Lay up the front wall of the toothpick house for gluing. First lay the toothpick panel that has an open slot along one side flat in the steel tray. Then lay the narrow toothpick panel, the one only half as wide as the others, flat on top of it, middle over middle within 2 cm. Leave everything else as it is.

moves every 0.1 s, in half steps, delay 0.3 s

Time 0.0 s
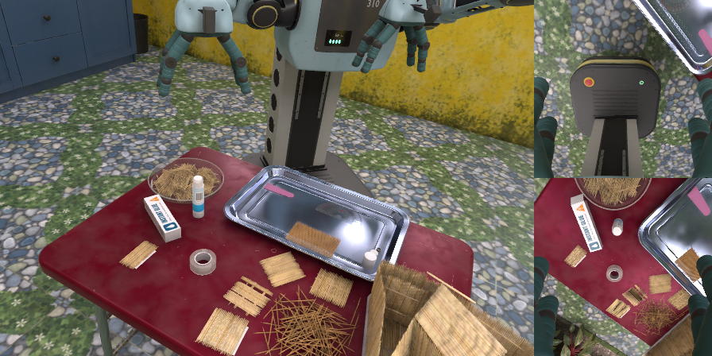C534 R480557400500600500595500530112t519434631i519566631m481566631r481434631e442524463 L569555445500600500405500470112t519566631i519434631m481434631r481566631e638512474

R502498502 L502500502
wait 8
R502500500500502500500t500501500i500499500m500499500r500501500
R505508493500516498500t500512500i500488500m500488500r500512500
R509518484503532495500e507506485
R516532473505554493500t500511500i500489500m500489500r500511500e513506476
R522544464508570489500t500510499i500490499m500490499r500510499
R529556455509580487500t500511498i500490500m500490500r500510500
R533564447509584487500t500511494i500489496m500489496r500511496
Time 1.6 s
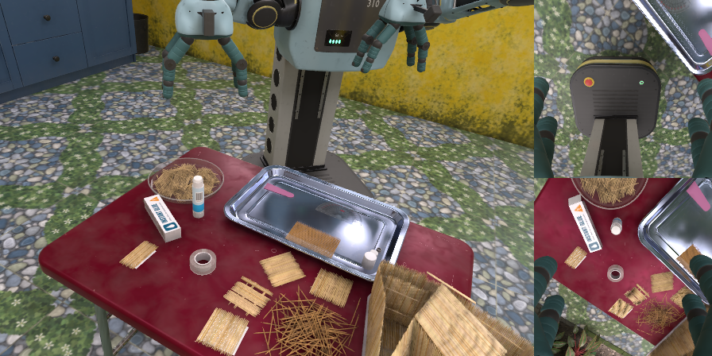C534 R480558399501600501597499524098t519443632i519558632m481558632r481442632e442524462 L569555445500600500405500470112t519566631i519434631m481434631r481566631e638512474

R536572442509586487500t500510490i500489489m500489489r500511489e526510462
R537574438509586487500t500506491i500492492m500493492r500507492e531514455
R539576436507586487500t500504493i500495491m500495491r500505491
R539576436507586487500t500502500i500497500m500497500r500503500
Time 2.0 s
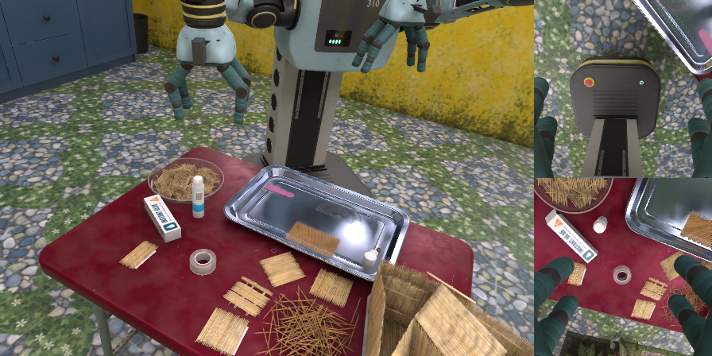C534 R484566392508600504598493484074t519456629i519546631m481546631r481454631e445524457 L569555445500600500405500470112t519566631i519434631m481434631r481566631e638512474

R539576436507586487500t500506499i500491499m500490499r500510499
R539576438507588487500t500501500i500498500m500498500r500502500
R539576438507588487500t500504498i500494498m500494498r500506498
R539576436507588487500t500505498i500491497m500491497r500509497e542516462
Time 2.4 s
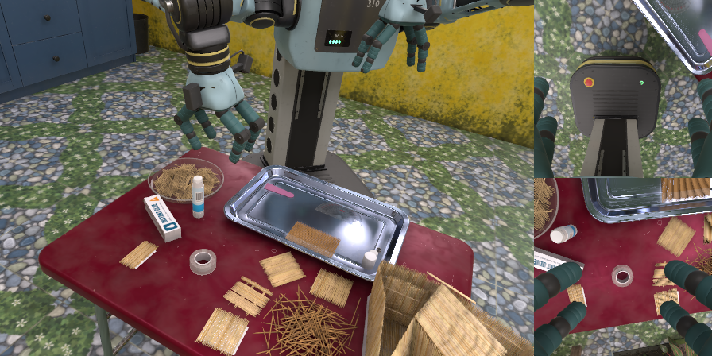C534 R491580381517598504576489436058t519463621i519537622m481538622r481462622e452527448 L569555445500600500405500470112t519566631i519434631m481434631r481566631e638512474

R539576436507586487500t500506498e542526464
R537576436507586487500t500496500i500506500m500506500r500494500
R537576436507586487500i500509499m500509499r500491499
R539574438507586487500 L500498502
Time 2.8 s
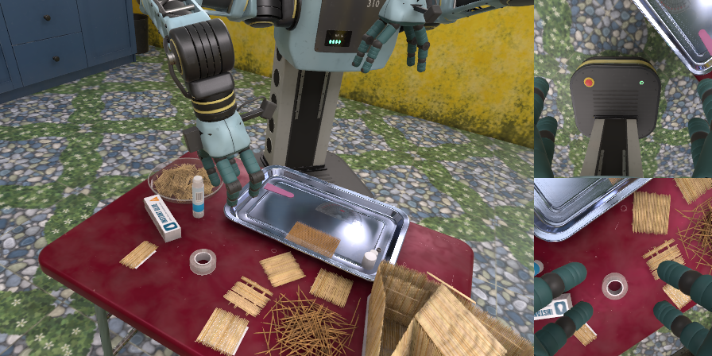C534 R496591372524597500542489410048t519468619i519531621m481531621r481469621e456529443 L569555445500600500405500470112t519566631i519434631m481434631r481566631e638512474

R538572440506586489500t500497500
R538566444504586489500
R532558451504576491500
R527548458504564491500
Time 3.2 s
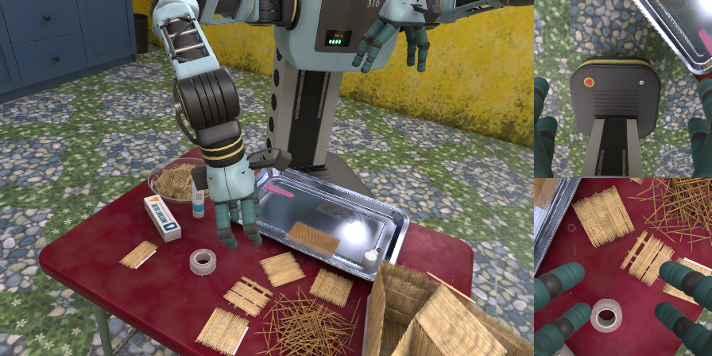C534 R502603361529596493496494400054t519464619i519535620m481535620r481465620e464534437 L569555445500600500405500470112t519566631i519434631m481434631r481566631e638512474

R520536469501542494500
R515526476
R509514485
hold
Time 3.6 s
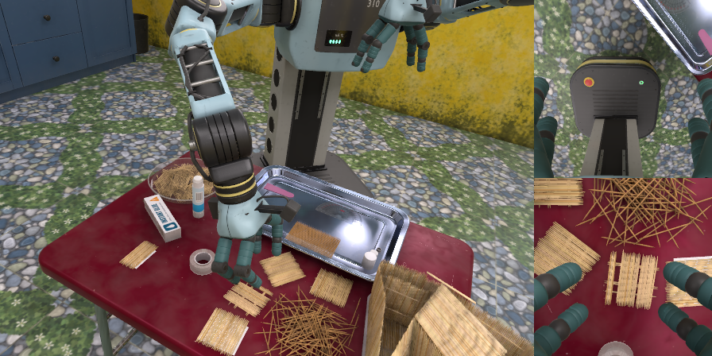C534 R508615352529594484451500413057t519463619i519537619m481536619r481464619e474541432 L568554445500600500405500470112t519566631i519434631m481434631r481566631e638512474

hold
hold
hold
hold
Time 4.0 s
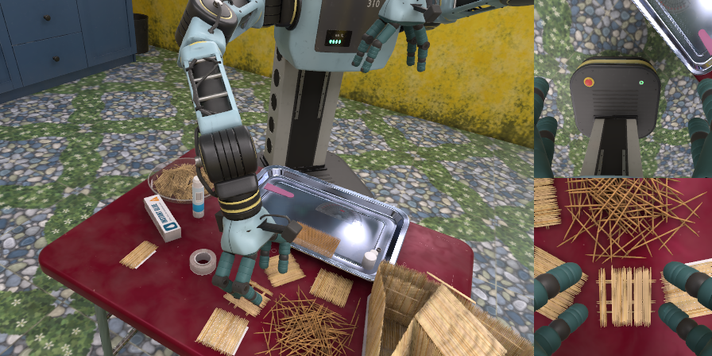C534 R509617349529594482446500416057t519463619i519537619m481536619r481464619e477543431 L568554445500600500405500470112t519566631i519434631m481434631r481566631e638512474

hold
R501496504
hold
R501496504
R501496504
hold
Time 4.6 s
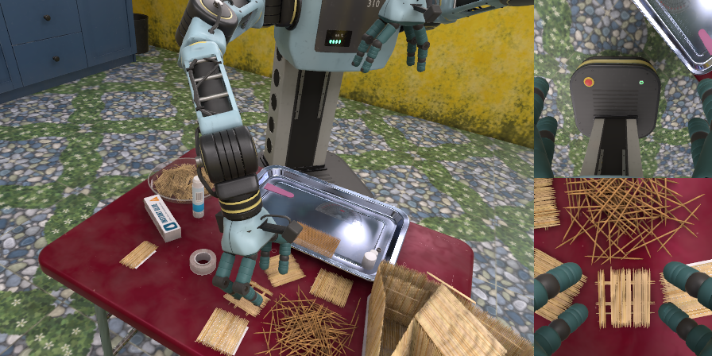C534 R509617349528594481446500416057t519463619i519537619m481536619r481464619e476542431 L568554445500600500405500470112t519566631i519434631m481434631r481566631e638512474

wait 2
R502504502
R500514502
R500526500
R500532500500498500500
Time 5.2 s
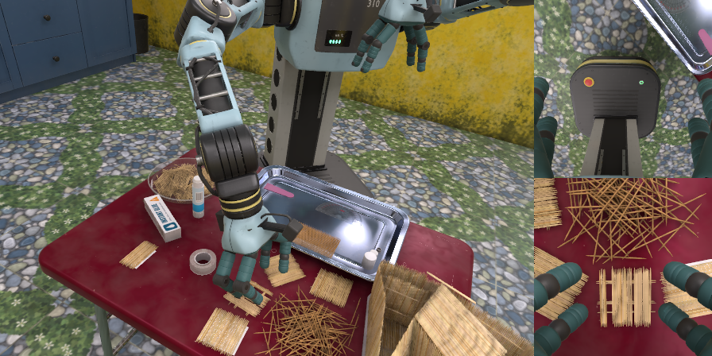C534 R509617349528594481446500416057t519463619i519537619m481536619r481464619e476542431 L568554445500600500405500470112t519566631i519434631m481434631r481566631e638512474

R500534500
R500534500
R500532502
R500528502500500500500
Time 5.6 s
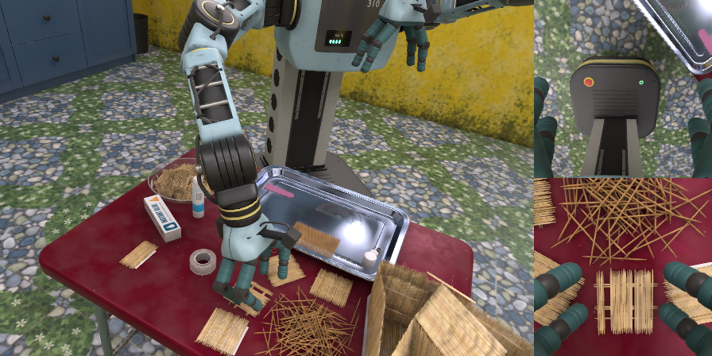C534 R509621349529594482446500416057t519463619i519537619m481536619r481464619e477544431 L568554445500600500405500470112t519566631i519434631m481434631r481566631e638512474

R500524502
R500524502
R500520502
R500512502
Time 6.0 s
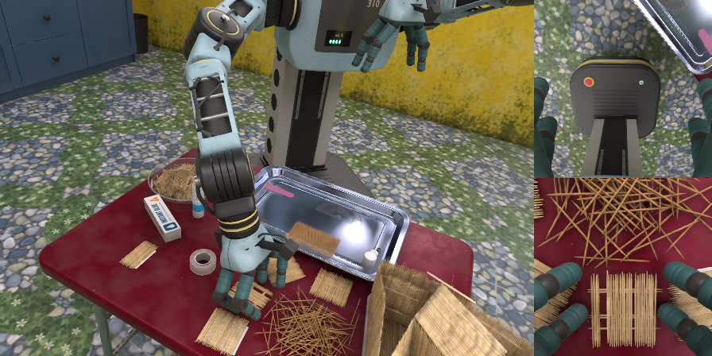C534 R509626349529594482447500415057t519463619i519537619m481536619r481463619e480549430 L569554445500600500405500470112t519566631i519434631m481434631r481566631e638512474

R500508502
R500506502
Rt500502500i500498500m500497500r500503500
R502510500t500504499i500494499m500493499r500507499
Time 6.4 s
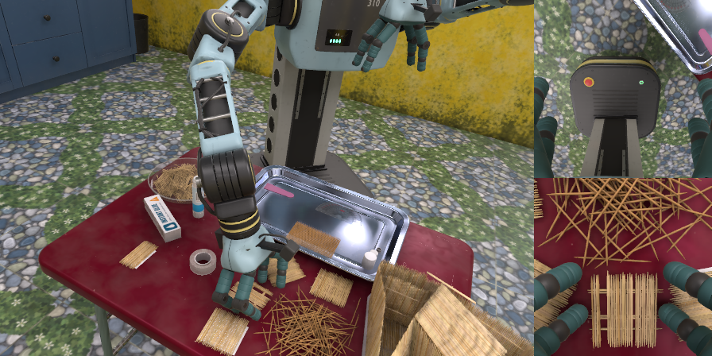C534 R509626349528594482447500415057t519463619i519537619m481537618r481464618e481549430 L569554445500600500405500470112t519566631i519434631m481434631r481566631e638512474

Rt500506499i500491498m500490498r500510498
R504508501t500506498i500490497m500489497r500511497
Ri500494498m500493498r500507498
Rt500504498i500495498m500494498r500506498
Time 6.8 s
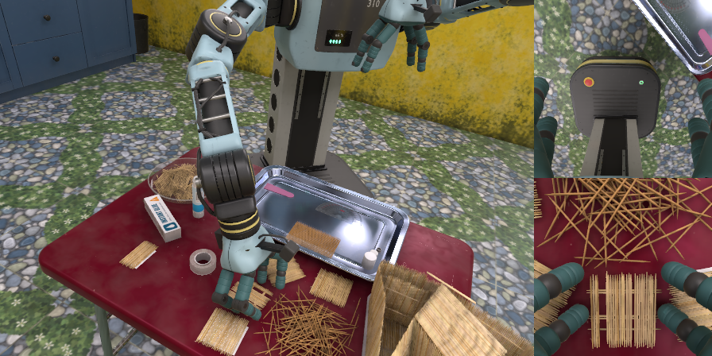C534 R509626349528594482447500415052t519466619i519534619m481535618r481465618e481549430 L569554445500600500405500470112t519566631i519434631m481434631r481566631e638512474

R502502502t500503497i500496497m500494497r500506497
Rt500503497
Rt500502498i500497497m500494497r500507497
hold
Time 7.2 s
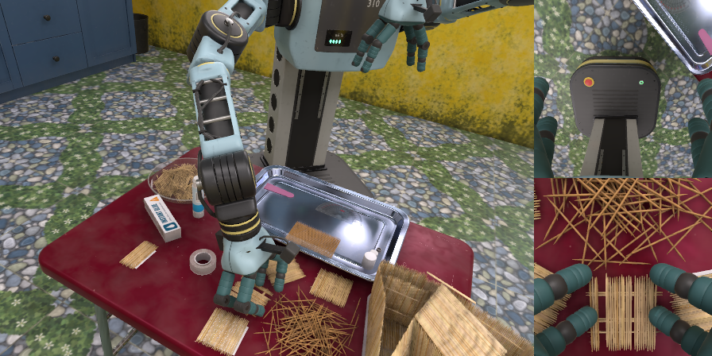C534 R510626349528594482447500415037t519472616i519525616m481528615r481472615e481549430 L568554445500600500405500470112t519566631i519434631m481434631r481566631e638512474

hold
hold
Ri500501500
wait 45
Rm500494498r500506498
R502502502t500502499i500498499m500492497r500508497
R502504502m500491497
R502502502
Rr500509497
R502500502i500499500
hold
hold
R502490502
R502480502t500499500i500501500m500492497r500508497
R500464502
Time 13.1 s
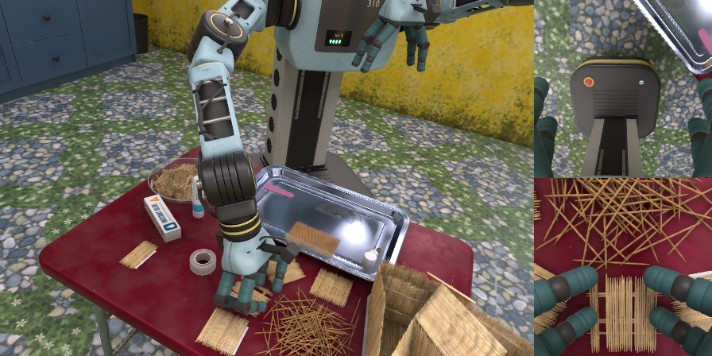C534 R510627349529594482447500415029t519476613i519521612m481528614r481472614e481549430 L568554445500600500405500470112t519566631i519434631m481434631r481566631e638512474

R499450504i500501500r500507497
R499438504i500501501m500493498
R500434502
R502448502i500501501
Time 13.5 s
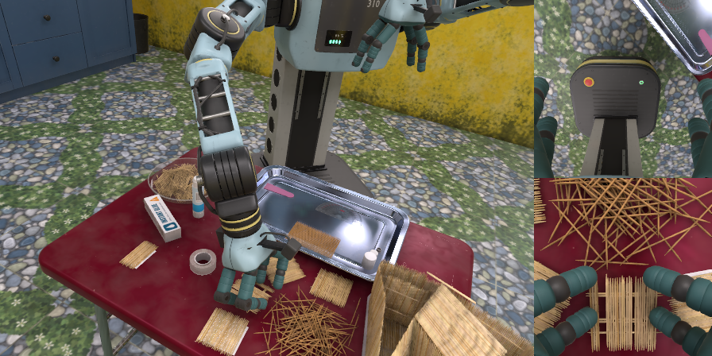C534 R510624349529594482447500415031t519475613i519522612m481528614r481472614e480548430 L569554445500600500405500470112t519566631i519434631m481434631r481566631e638512474

hold
Rr500506498
Rt500499501
hold
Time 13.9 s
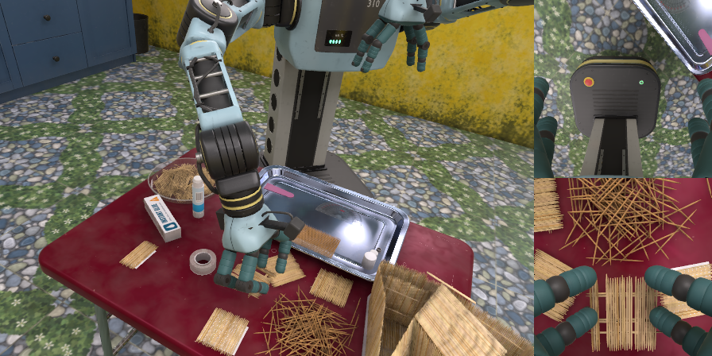C534 R510614349529594482446500416032t519475613i519523613m481528615r481472614e476542431 L568554445500600500405500470112t519566631i519434631m481434631r481566631e638512474

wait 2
R502490519
R507482538
R509474565e435458530
R513474588
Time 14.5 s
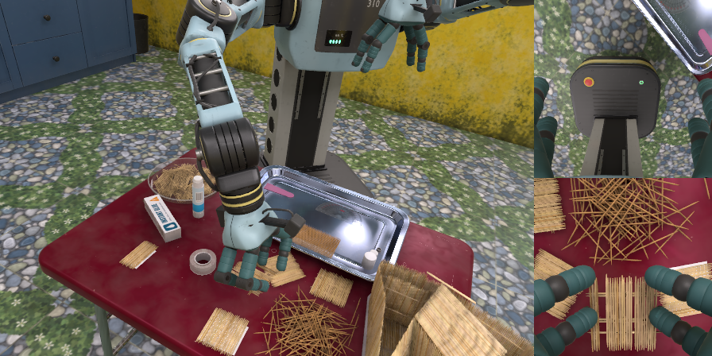C534 R510614349529594482447500415033t519474614i519523613m481528615r481472614e476542431 L568554445500600500405500470112t519566631i519434631m481434631r481566631e638512474

R516478613
R520486633
R522494643e414496564
R524504644502500498500
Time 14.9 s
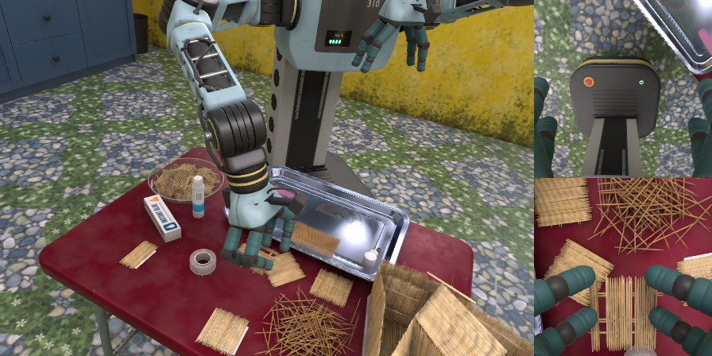C534 R512610361528594481446499416033t519474614i519523613m481528615r481472614e464535437 L568554445500600500405500470112t519566631i519434631m481434631r481566631e638512474

R523512631
R518522614
R514524591502500498500
R511524569
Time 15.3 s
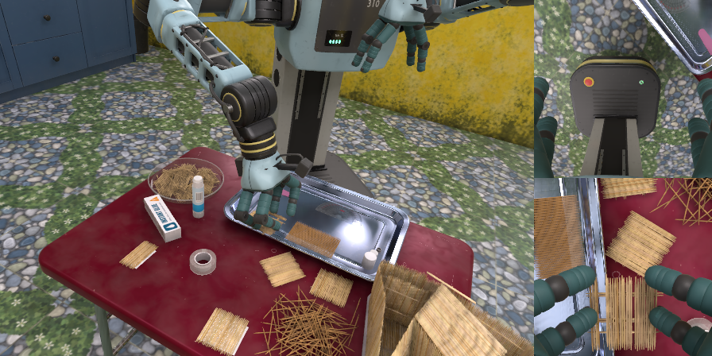C534 R515610380528594481446499416033t519474614i519523613m481528615r481472614e453534445 L568554445500600500405500470112t519566631i519434631m481434631r481566631e638512474

R507518544
hold
R502504511
hold
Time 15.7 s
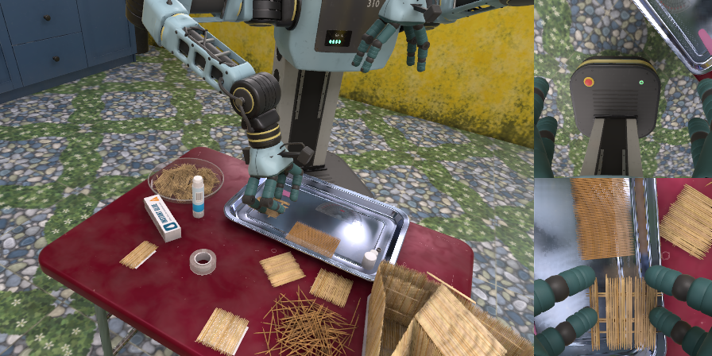C534 R517614394529594481446500416033t519474614i519523613m481528615r481472614e446537452 L568554445500600500405500470112t519566631i519434631m481434631r481566631e638512474

hold
hold
hold
hold
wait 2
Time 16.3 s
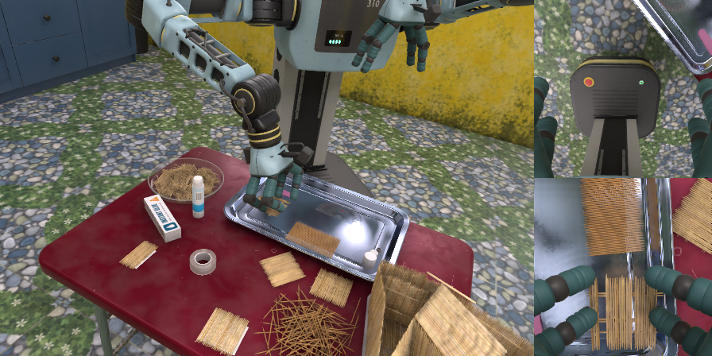C534 R517615396529594482446500416033t519474614i519523613m481528615r481472614e446537452 L568554445500600500405500470112t519566631i519434631m481434631r481566631e638512474

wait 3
R506506511
R512514523
R517524536
R520530545
R518534542
R517536538
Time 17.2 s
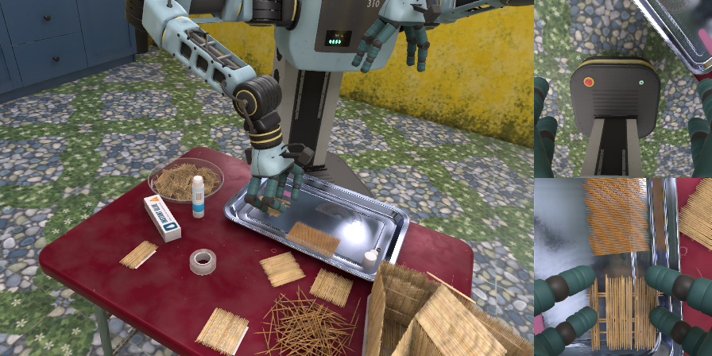C534 R518616397529594482446500416033t519474614i519523613m481528615r481472614e446538452 L568554445500600500405500470112t519566631i519434631m481434631r481566631e638512474

R513534529e503514495
R508530520e503518495
R504524511e503518496 Le498504498
R501516504500502500500e502514498
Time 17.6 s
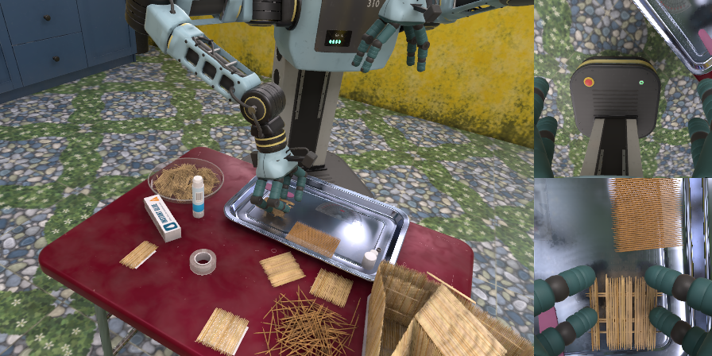C534 R521622404529594482446500416033t519474614i519523613m481528615r481472614e447539452 L568554445500600500405500470112t519566631i519434631m481434631r481566631e638512474

Rt500499500i500502501m500496499r500504499
Rt500497500i500506501m500500499r500500499 L502500502
Rt500495500i500508501m500503500r500497500
Rt500496501i500507501r500497501
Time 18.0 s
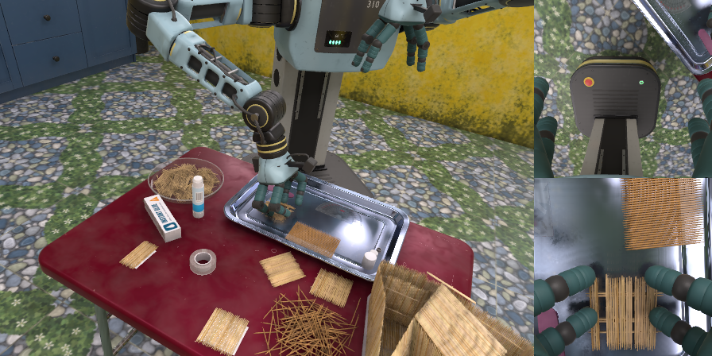C534 R522626405529594482446500416033t519474614i519523613m481528615r481472614e447541452 L568554445500600500405500470112t519566631i519434631m481434631r481566631e638513474

Rm500504501r500497501
hold
Rm500501500
hold
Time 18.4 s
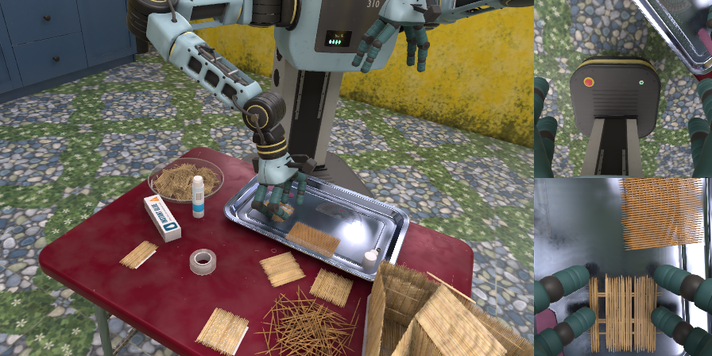C534 R522626405529594482445500416044t519469615i519530615m481530614r481470614e447542452 L569554445500600500405500470112t519566631i519434631m481434631r481566631e638513474

R500496502t500496503i500505503m500505504r500495503
R500494502
R499492504t500495503i500505503m500506504r500493504
R499490504i500503502m500506503r500496503
R499484504m500505503
R500472502m500503502r500500501
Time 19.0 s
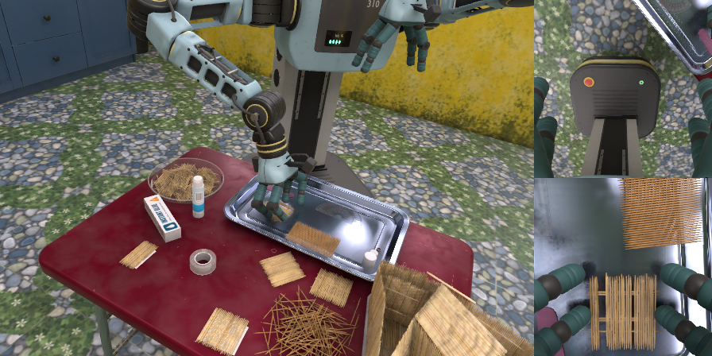C534 R521625405529594481445500416053t519465618i519534617m481534617r481466617e447542452 L569554445500600500405500470112t519566631i519434631m481434631r481566631e638513474

R498458502498494502500m500499500r500501500
R496448499499486504500m500498499
R493436496499474506500t500511491i500489491m500487489r500511490
R489424494498464510500t500503499i500496499m500496499r500504499
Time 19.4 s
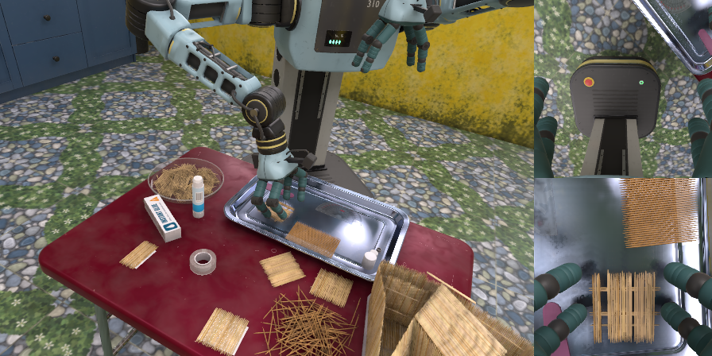C534 R521623405529594481446500416057t519463619i519537619m481539620r481463619e446542453 L569554445500600500405500470112t519566631i519434631m481434631r481566631e638513474

R480412490498458512500t500505496i500494495m500494495r500506495
R467404481496454511500t500504496i500496496m500496496r500504496
R451406472498452512500t500505496i500496496
R434418464498452512500t500503497i500497497
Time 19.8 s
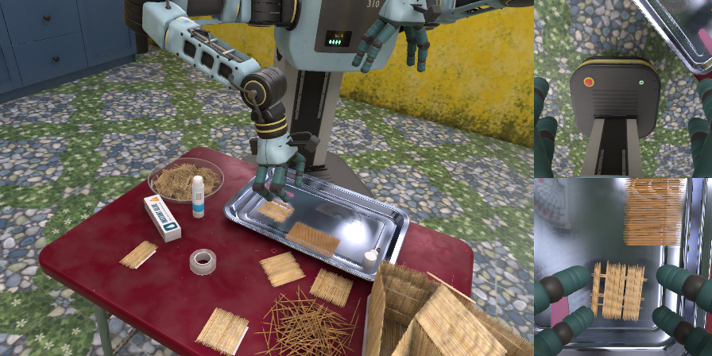C534 R520613405528595484458497409045t519469615i519531615m481531615r481469615e444540455 L569554445500600500405500470112t519566631i519434631m481434631r481566631e638513474

R421436458498450512500i500499500m500499500r500500499
R410454449498452512500t500502499i500497499m500497499r500503499
R403470446498452512500t500501500i500499500m500499500r500501500
R399484443497452514500t500502499i500497498m500497498r500503498
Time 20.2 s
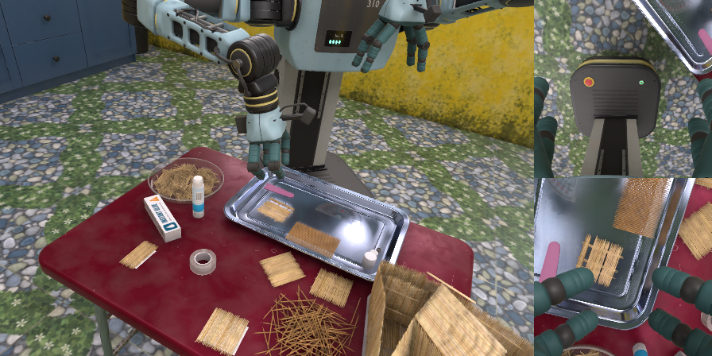C534 R512599400526596489483494402037t519473611i519527611m481527611r481473611e442538458 L569554445500600500405500470112t519566631i519434631m481434631r481566631e638513474

R397492445497452514500t500503498i500495497m500495497r500506497e508490491
R397498445497452514500t500500499i500499499m500499499r500501499
R397498445497452514500i500502500m500502500r500498500
R395500442495452513500i500503501m500503501
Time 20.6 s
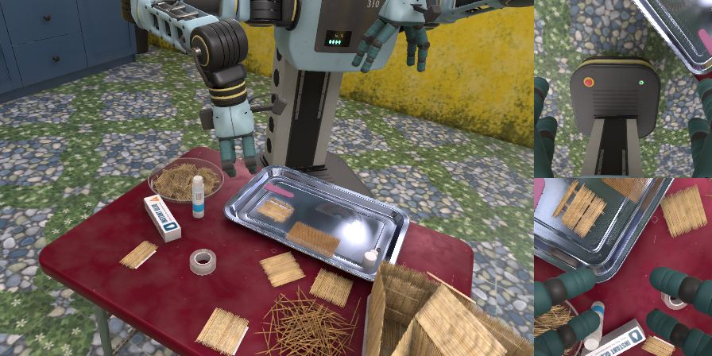C534 R496594392522597495510492401034t519475610i519525611m481525611r481475610e442538459 L569554445500600500405500470112t519566631i519434631m481434631r481566631e638513474

R397508445495450513500
R399518445495452513500
R404534448495452515500
R412554452495452515500
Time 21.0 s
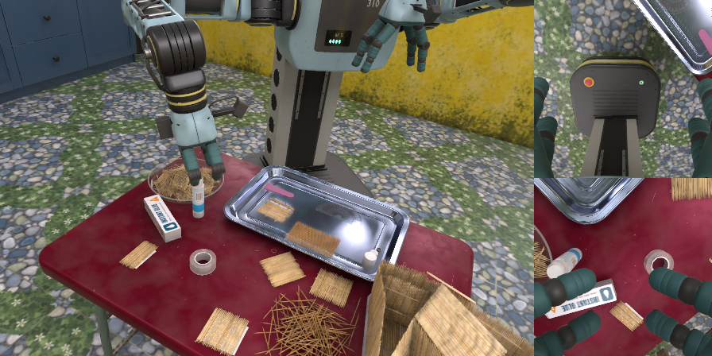C534 R478594382517599499540492409034t519475610i519525610m481525610r481475610e444536455 L569554445500600500405500470112t519566631i519434631m481434631r481566631e638513474

R424572460495452515500
R441590468495452515500e536518462
R456598477495452513500e533522466
R471598484495452513500e533524470
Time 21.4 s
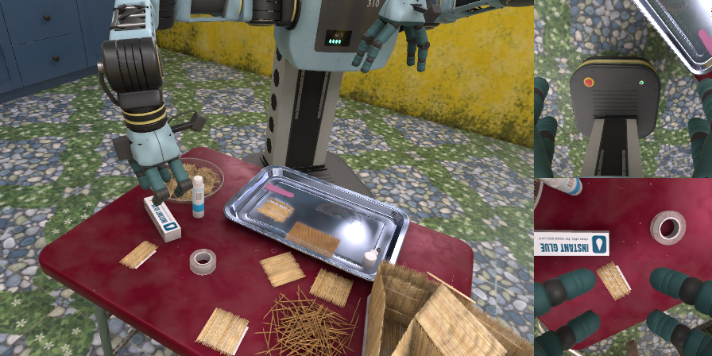C534 R465600375511599500560494420035t519475610i519525610m481525610r481475610e447537451 L569554445500600500405500470112t519566631i519434631m481434631r481566631e638513474

R482588490495454513500
R489576496495460513500
R492560498496470509500
R496544499497482505500
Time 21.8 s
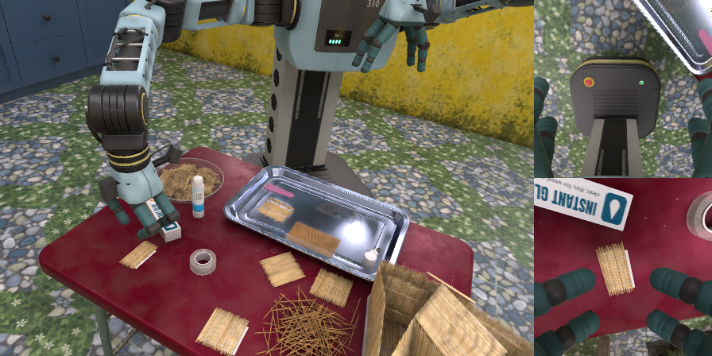C534 R458615371505600501579497439035t519475610i519525610m481525610r481475610e452540446 L569554445500600500405500470112t519566631i519434631m481434631r481566631e638513474

R496528499
hold
hold
hold
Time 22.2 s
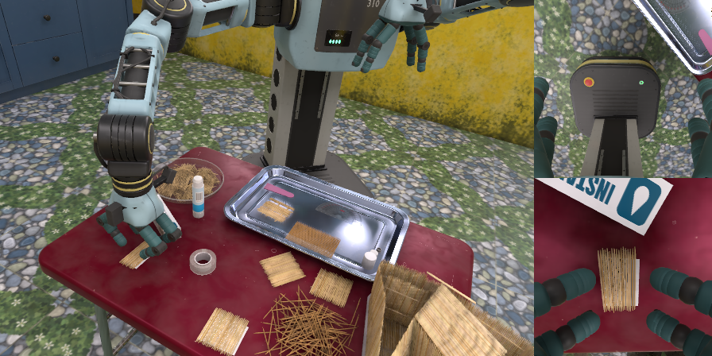C534 R456625371500600500588500453035t519475610i519525610m481525610r481475610e455544443 L569554445500600500405500470112t519566631i519434631m481434631r481566631e638513474

hold
R500502502
R496510501500498500500
R494514501
R494512501
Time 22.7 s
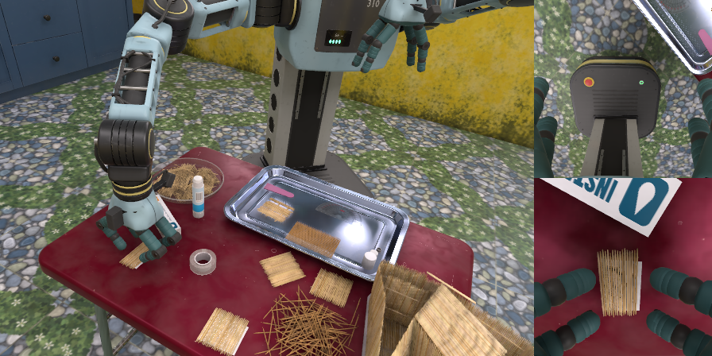C534 R456626370500600500588500453035t519475610i519525610m481525610r481475610e456544443 L569554445500600500405500470112t519566631i519434631m481434631r481566631e638513474

R498512502
R500514502
R502514502
hold
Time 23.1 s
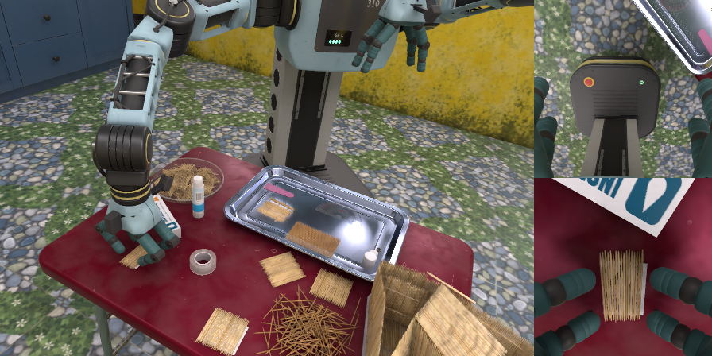C534 R455628370500600500589500454035t519475610i519525610m481525610r481475610e457546442 L569554445500600500405500470112t519566631i519434631m481434631r481566631e638513474

hold
hold
R500502502t500505499i500496499m500496499r500504499
hold
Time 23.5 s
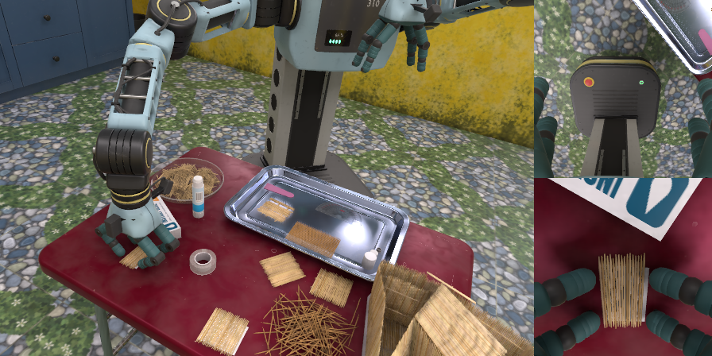C534 R455630370500600500589500454034t519475610i519525610m481525610r481475610e457547442 L569554445500600500405500470112t519566631i519434631m481434631r481566631e638513474

Rt500505500i500495500r500505500
Rt500505500i500495500m500495500r500505500
R502500502t500505500i500495500m500495500r500505500
Rt500505500i500498500r500505500
Rt500501500i500501500m500501500r500505500
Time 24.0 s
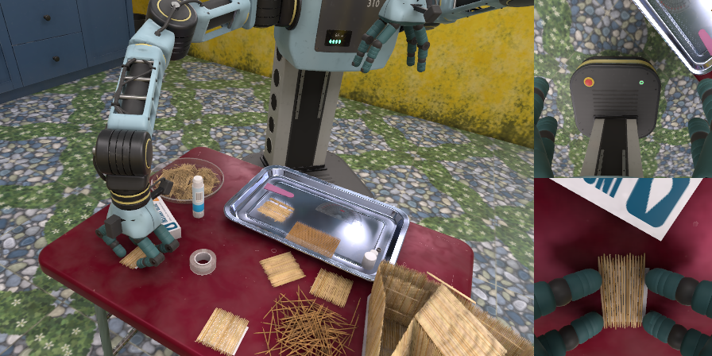C534 R455630370500600500589500454026t519479609i519522609m481522609r481478609e457547442 L569555445500600500405500470112t519566631i519434631m481434631r481566631e638513474

Rt500501499i500497499m500497499r500502499
Rt500503498i500494497m500494497r500504497
Rt500504497i500491495m500491495r500506496
hold
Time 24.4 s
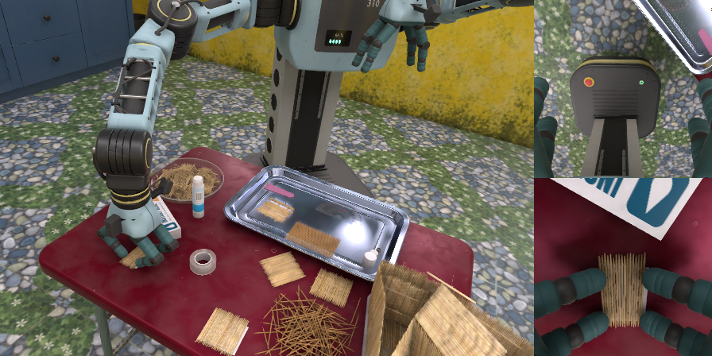C534 R455630370500600500589500454023t519482610i519521610m481520610r481482610e457547442 L569554445500600500405500470112t519566631i519434631m481434631r481566631e638513474

Rm500495497
Ri500492496
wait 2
R500490502
R500480502
R500466502m500494497r500506496
